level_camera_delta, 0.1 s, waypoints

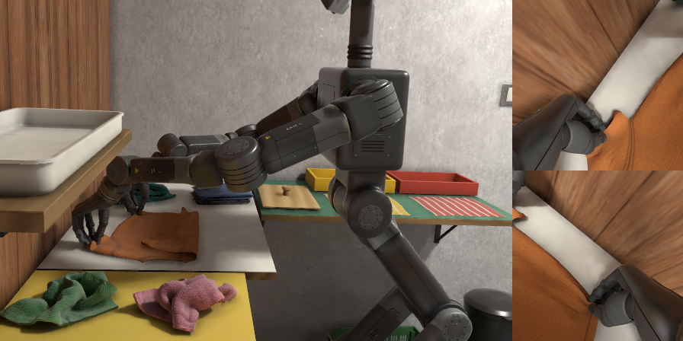R -341 467 1551, 0 100 0, -100 0 -10, 0, tips 15 38 125, 22 52 126, 3 51 126, -13 47 122, -28 49 109. L -387 466 1289, 0 100 0, 94 0 -34, 0, tips 15 -40 125, 22 -51 126, 3 -49 125, -12 -47 122, -28 -49 109. Base. Camera 1283, 1 20 98, 100 -5 0

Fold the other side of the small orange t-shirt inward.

R501496501501500499500t505536481i496479490m501490494r501501500l500500500 L505489499500499500501t505463481i496522489m501508495r500500500l500500500 B500500500
